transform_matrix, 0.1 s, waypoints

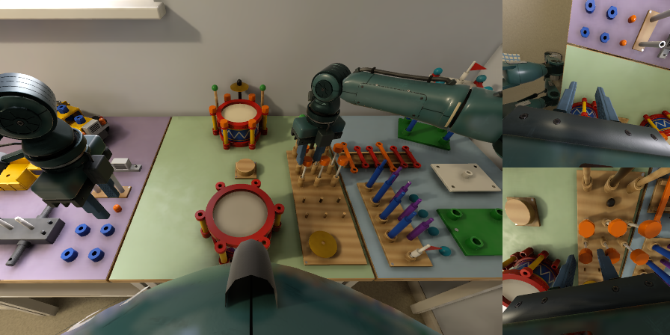R 526 -154 121, -1 2 -100, 26 -96 -3, 40. L 340 272 189, 1 1 -100, 100 1 1, 36. Base. Head 0 48. Camera 108 0 545, 67 0 -74, 0 -100 0
right matrix: 0.965 0.262 -0.010 0.526 0.262 -0.965 0.024 -0.154 -0.003 -0.025 -1.000 0.121; gripper: 0.040
left matrix: -0.008 1.000 0.008 0.340 1.000 0.008 0.006 0.272 0.006 0.008 -1.000 0.189; gripper: 0.036
base: 0.000 0.000 0.000
head: 0.000 0.838

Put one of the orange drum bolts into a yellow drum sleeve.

right matrix: 0.965 0.263 -0.010 0.525 0.263 -0.965 0.023 -0.153 -0.003 -0.024 -1.000 0.115
left matrix: -0.009 1.000 0.007 0.340 1.000 0.009 0.006 0.272 0.006 0.008 -1.000 0.189
